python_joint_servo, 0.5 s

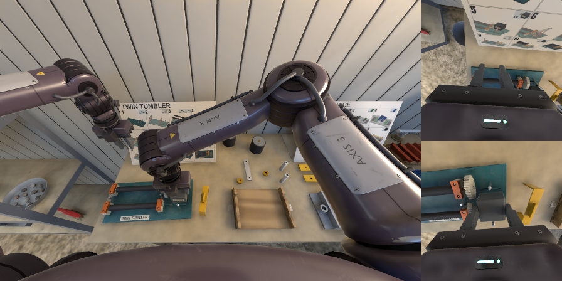R joints 104 -12 -108 97 -67 11 16, 325 125 96, 0 0 -100, 5 -100 0, 56. L joints 124 58 -127 100 -79 15 -50, 481 342 176, 0 0 -100, 3 -100 0, 30. Torso joints 769. Base. Head 0 50. Camera 133 4 626, 64 0 -77, 0 -100 0
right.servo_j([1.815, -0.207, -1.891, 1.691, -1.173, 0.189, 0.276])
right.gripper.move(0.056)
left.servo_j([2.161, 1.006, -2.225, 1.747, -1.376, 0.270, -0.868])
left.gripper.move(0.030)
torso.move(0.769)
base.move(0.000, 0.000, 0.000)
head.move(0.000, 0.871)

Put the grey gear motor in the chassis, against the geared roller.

right.servo_j([1.807, -0.170, -1.907, 1.807, -1.120, 0.022, 0.343])
right.gripper.move(0.046)
left.servo_j([2.162, 1.006, -2.225, 1.749, -1.376, 0.269, -0.867])
head.move(0.001, 0.872)
